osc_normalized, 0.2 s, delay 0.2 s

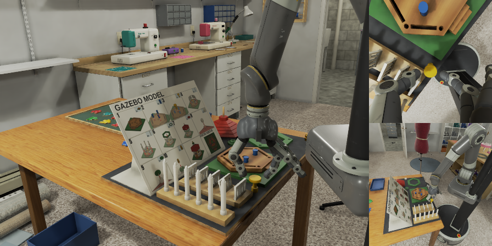R 259 270 80, 0 0 -100, -15 -99 0, 46, tips 0 -36 176, 30 124 157, 0 34 178, -30 125 157. Base. Camera -574 468 527, 94 1 -33, -1 -100 -4

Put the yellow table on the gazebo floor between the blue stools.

[0.000, 0.004, -0.017, 0.000, 0.000, 0.000, 0.39, 0.000, 0.000, 0.000, 0.000, 0.000, 0.000, 0.000, 0.000, 0.000, 0.000, 0.000, 0.000, 0.000, 0.000, 0.000]
